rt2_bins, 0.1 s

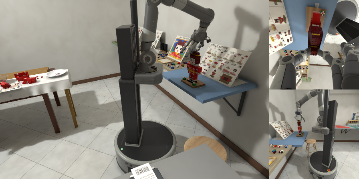R 406 180 1061, -20 29 -94, -81 -58 0, 17, tips 0 -22 175, 30 94 176, 0 18 178, -30 97 176. Base. Camera 209 -1232 1427, -19 87 -45, 98 18 -7

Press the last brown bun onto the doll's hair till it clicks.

0 128 128 130 128 128 128 252 128 128 128 128 128 128 128 128 128 128 128 128 128 128 128
